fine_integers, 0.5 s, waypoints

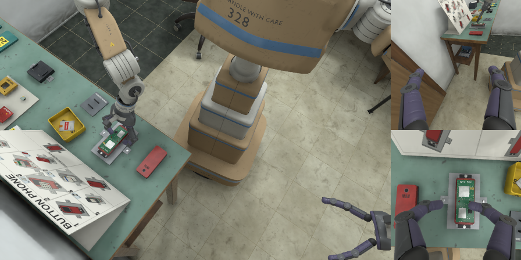R 501 -290 61, 45 -9 -89, -20 -98 0, 45, tips 0 -31 130, 0 31 131. L 520 388 213, 30 -84 -45, -95 -26 -15, 126, tips 0 75 146, 0 -74 147. Base. Camera 741 45 951, -40 -11 -91, -41 91 7
50078,-29018,6113,29914,-2975,7215,4496,0,-3098,13027,0,3058,13085,51985,38763,21274,17691,-14758,12199,12610,0,7456,14601,0,-7410,14652,0,0,0

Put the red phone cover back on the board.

50446,-15790,6482,30088,-2870,6844,4511,0,-3114,13028,0,3065,13075,52031,38861,21206,17686,-14769,12214,12610,0,7458,14600,0,-7410,14652,5,-7,-2
